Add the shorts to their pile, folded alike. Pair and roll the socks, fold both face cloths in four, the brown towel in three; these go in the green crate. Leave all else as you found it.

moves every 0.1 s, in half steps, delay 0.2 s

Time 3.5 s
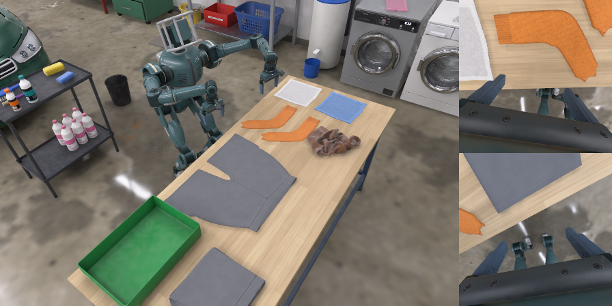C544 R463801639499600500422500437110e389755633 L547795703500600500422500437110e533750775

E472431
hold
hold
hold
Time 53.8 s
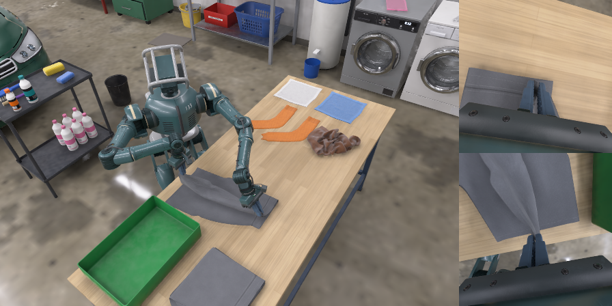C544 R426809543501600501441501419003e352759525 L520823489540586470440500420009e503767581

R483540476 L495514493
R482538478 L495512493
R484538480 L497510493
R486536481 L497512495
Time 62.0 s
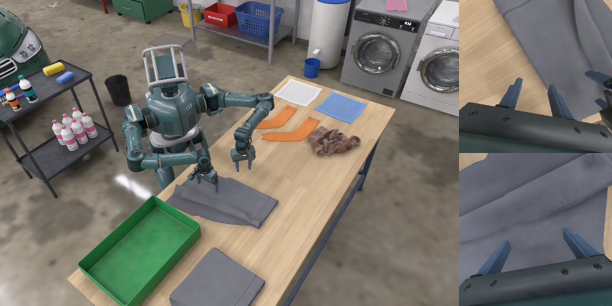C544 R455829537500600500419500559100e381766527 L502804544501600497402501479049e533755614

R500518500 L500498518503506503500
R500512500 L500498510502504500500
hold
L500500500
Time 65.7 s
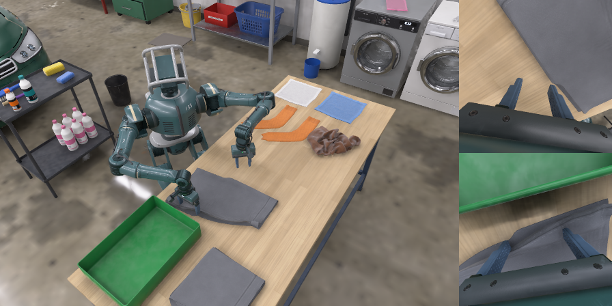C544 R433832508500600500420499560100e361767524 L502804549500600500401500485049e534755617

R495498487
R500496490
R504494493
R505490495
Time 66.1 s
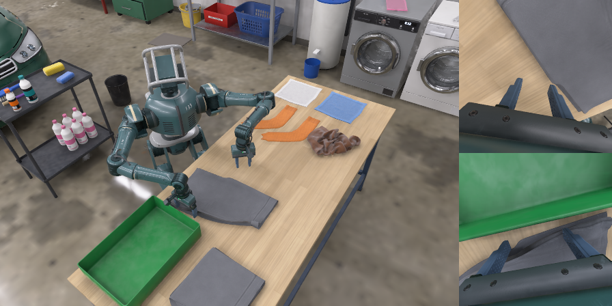C544 R431832504500600500420499560100e359768524 L502804549500600500401500485049e534755617

R505486495
R505482495
R505480497
R505478497
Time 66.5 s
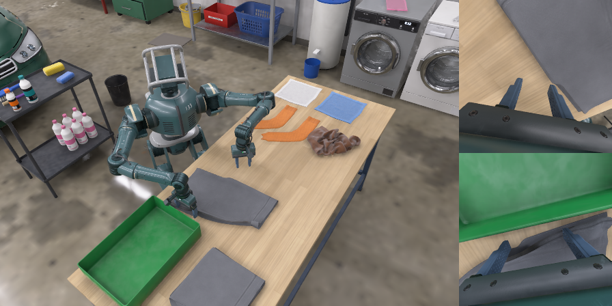C544 R432830502500600500420500560100e360767524 L502804549500600500401500485049e534755617

R505478497
R505478497
R505478497
R505478497
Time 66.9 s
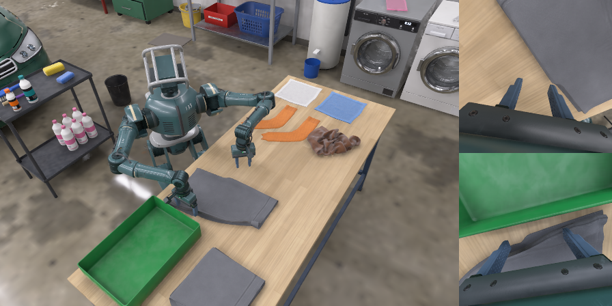C544 R433825501500600500420500560100e361764524 L502804549500600500401500485049e534755617

R504480499
R504482499
R504484499
R502490498
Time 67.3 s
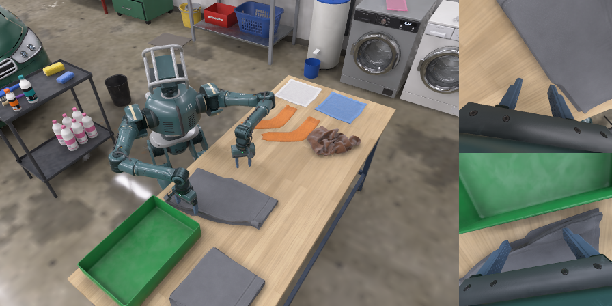C544 R434821501500600500420500560100e362763524 L502804549500600500401500485049e534755617

hold
R500500500
hold
R502500500500500500497 L498500500500502500500
R510500500 L492504498500508500500
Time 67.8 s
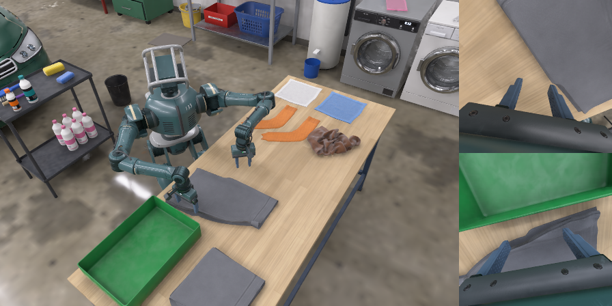C544 R434819501500600500420499560100e363762525 L502804549500600500401500485049e534755617

R518500500500500500494 L486508497500514500503
R525500499 L484510497500518500500
R527502500498498500495 L482512496500520500500
R531502500 L480514496500522500500
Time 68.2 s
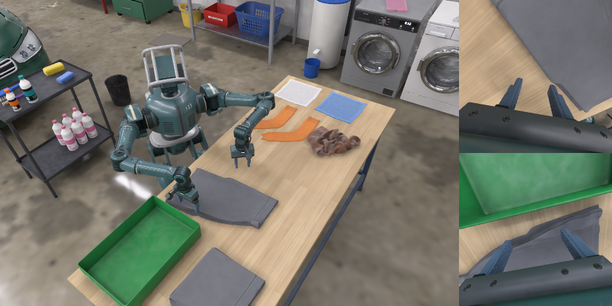C544 R436819501499600500420499560091e365762525 L501805549500600500400500491052e534755616

R531502499500500498493 L479516495500526500500
R531504499500500498500 L479518495500528500500
R531506500500498500493 L479520495500530500503
R531506500 L479522495500530500500
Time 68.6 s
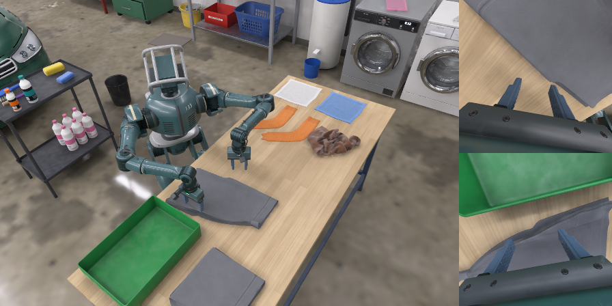C544 R443819500500600500420500559079e371762525 L497808548500600500400500508052e533757614

R529508500500498500493 L480526496500532502500e494502489
R525508499 L482528498500532502500e496506491
R523508499500498500494 L484526499500532500500
R520510500 L486528497500532500500
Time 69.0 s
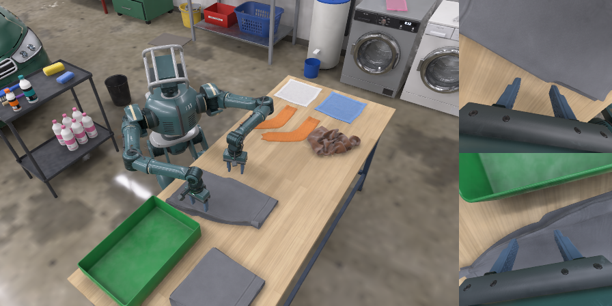C544 R449820501500600500419500558065e378763526 L492813547500600500405500530055e532758611

R516510499498498500500 L488528497500528500500
R513512499 L490530498500516500500
R508516500 L492530498500506500500
R508520500 L492530498500504500500
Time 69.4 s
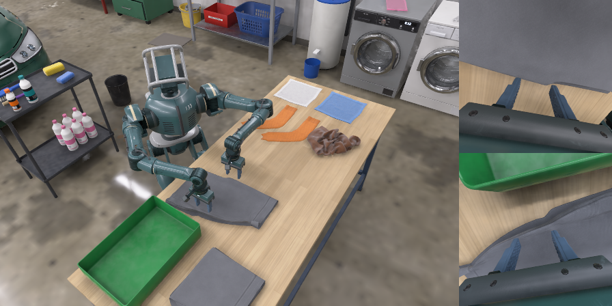C544 R453822500500600500418500557059e383765528 L489819547500600500414499552055e531761609

R508522500500500500497 L494530501
R506522501 L496528501498502500500
R502520500 L496526499500502500500
R502518498 L498522500500502500500
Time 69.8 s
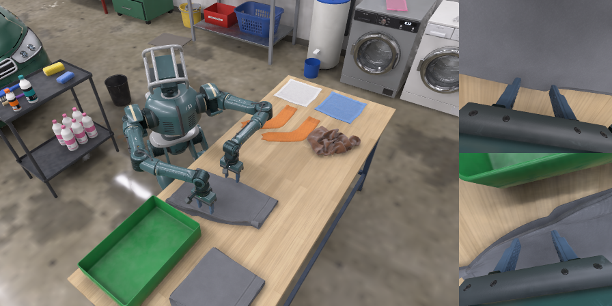C544 R455826500500600499418500557056e385767528 L487825546500600500417500555055e531764607

R502514498 L498518500500502500500
R500508500500498500500 L500512500
hold
R500500500
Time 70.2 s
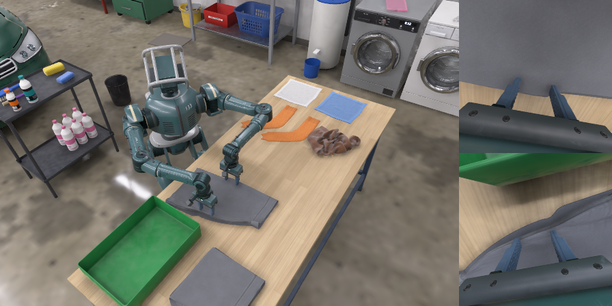C544 R456830500500600499418500557056e386769529 L487830546500600500417500556055e531767607

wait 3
R500502500 L500500500
R500504500 L500504500
R500506500 L500506500
R500506500 L500506500
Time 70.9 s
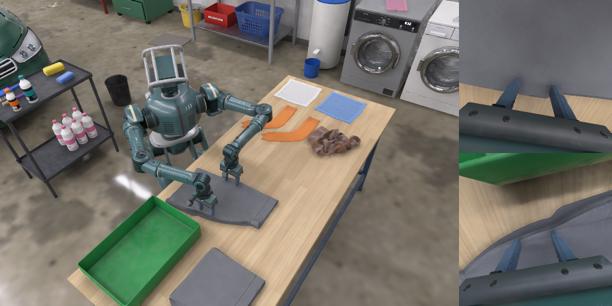C544 R456831500500600499417500556056e386769529 L487831546500600500417500556055e531767607

R500508500 L500506500
R500508500 L500508500
R500508500 L500508500
R500506500 L500506500
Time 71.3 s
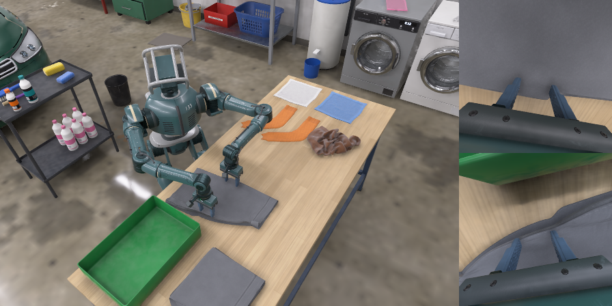C544 R456832500500600499417500556056e386770529 L487832546500600500417500556055e530768607

R500506500 L500506500
R500508500 L500508500
R500508500 L500508502
R500508500 L500506502
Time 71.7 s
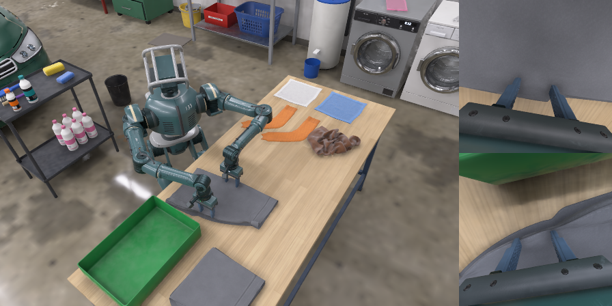C544 R456833500500600499417500556056e386770529 L487833546500600500417500556055e530768607

L500506500
R500504500 L500508500
hold
hold
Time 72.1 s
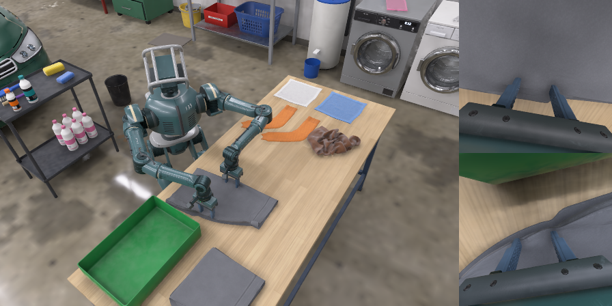C544 R456835500500600499417500556056e386771529 L487834546500600500417500556055e530769607

hold
R500502498500500498491 L500506500500500500493
R500504498
R500506500
hold
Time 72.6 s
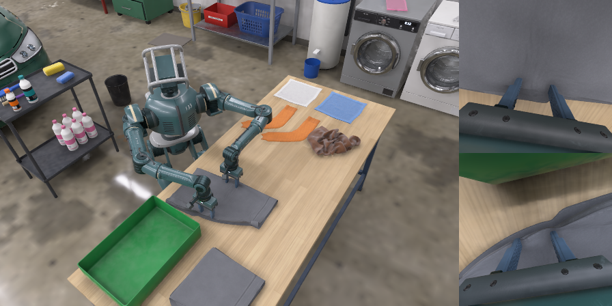C544 R456835500501600499417501556050e386771529 L487835546500600500417500556049e530769606

R500504500500500502494 L502506502500500500492
R500506500
L502506500
hold
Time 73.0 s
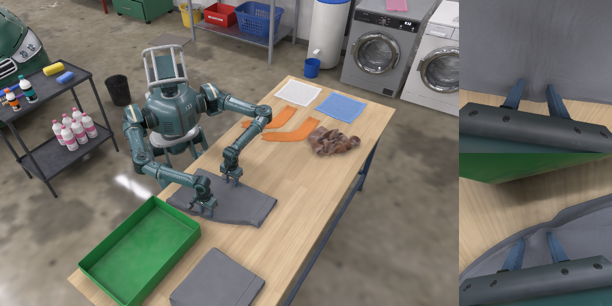C544 R456835501500600499417500556042e386771529 L487835546500600500417500556042e530769607

R502506498500500498492 L500508500502500500492
hold
R500506498
L502506500
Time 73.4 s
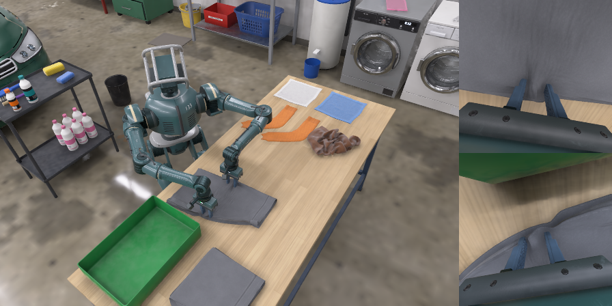C544 R456836501500600499417501556034e386772529 L487835546500600500417500556035e530769607

R500508500500500500493 L502506500500500500492
hold
hold
hold
R500506498500500500492 L500508500500500500492
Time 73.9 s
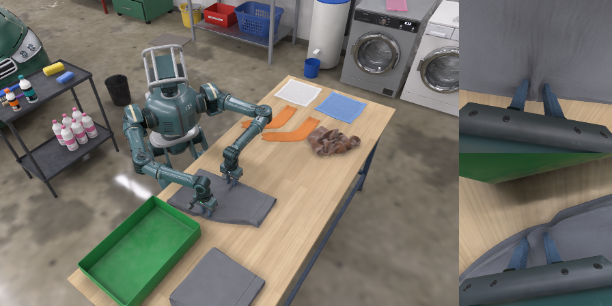C544 R456836501501600499417501556028e386772529 L487835546500600500417500556028e530769607

hold
R502508498
L502506500
R500506498500500500491 L502506500502500500490
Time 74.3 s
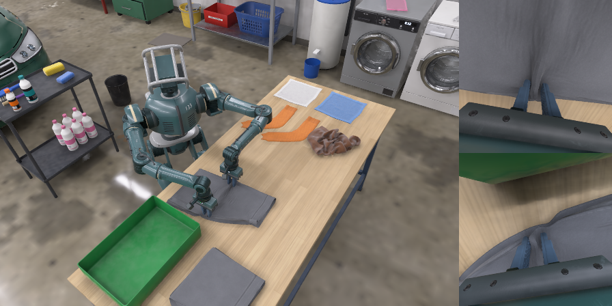C544 R456836501500600500417501556021e386772529 L487835546500600500417500556021e530769607

L502508500502500500490
R500508498 L502508500500500500493
L500506500500500500493
R500508500500502500493
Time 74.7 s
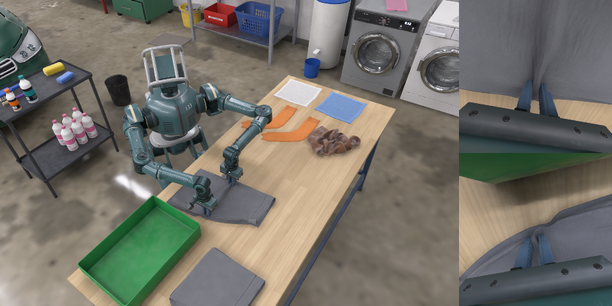C544 R456836500500600500417501556013e386772529 L487835546499600500417500556011e530769607

R500508500500502500493 L502508500
R500506498500500500500
R500508498
L502508500500502498490
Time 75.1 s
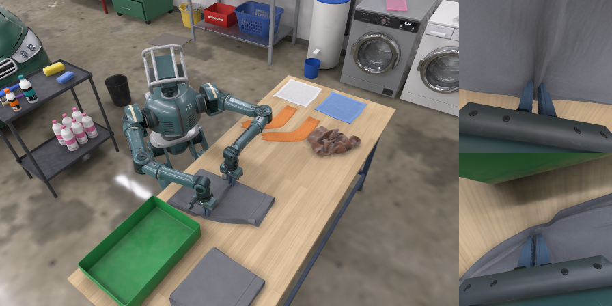C544 R456836501501600499418501557005e386772529 L487835546499600500417500556010e531769607

hold
R500506498500500500490 L502508502502500500500
hold
R500508500
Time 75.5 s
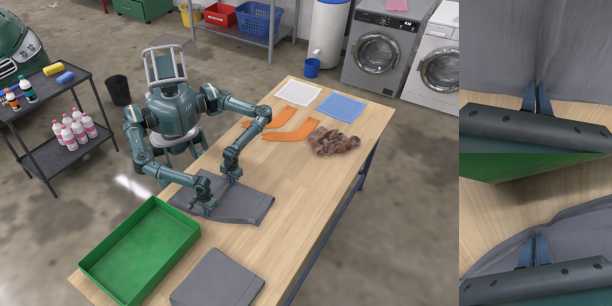C544 R456836501501600500418501557004e386772529 L487835546500600499418500557005e530769607

hold
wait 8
R500504500500500500516
hold
hold
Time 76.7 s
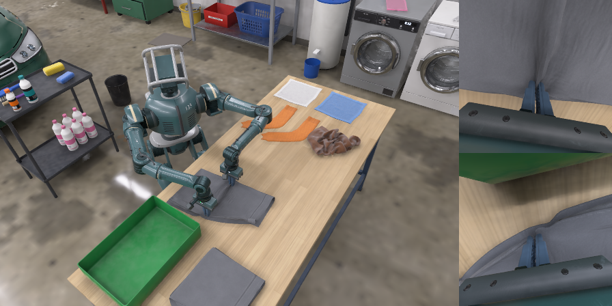C544 R456836501501600499418501557004e386772529 L487835546499600500417500556005e531769607

hold
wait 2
R498492498502496502508
R498478498502492502515
R500468498500490500500
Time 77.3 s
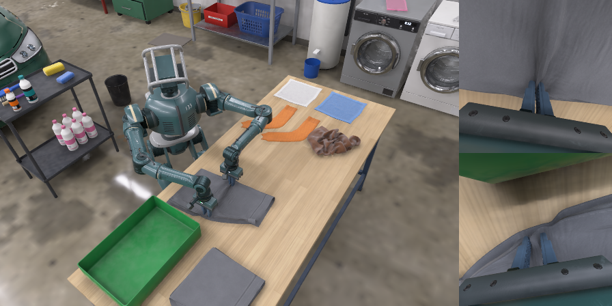C544 R456836501501600499418501557019e386772528 L487835546499600500417500556005e531769607

R498466500500490500509
R498470498502488500500
R498476498502486500503
R498486498500482500500
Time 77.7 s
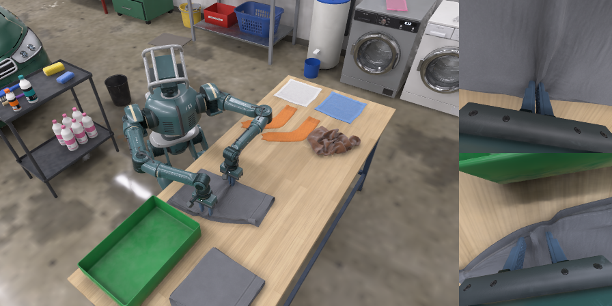C544 R455830500500600500414500551042e386769528 L487835546499600500417500556004e531769607

R498494498500476500500
R500498498500470500500
R500498498500468500500
R500498498500466500500
